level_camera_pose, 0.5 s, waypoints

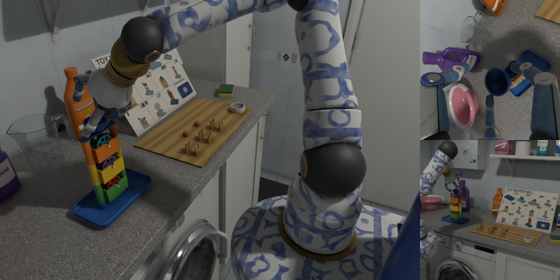R -270 303 594, -62 72 33, 64 70 -33, 84, tips 0 -50 147, 44 25 147, -44 25 147. Base. Camera 559, -1 54 84, 100 2 0
R432576399438572533564570467084t500500500i500500500m500500500 B500500500

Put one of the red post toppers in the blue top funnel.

R445572397445577531566564460054t500517500i485492500m515492500
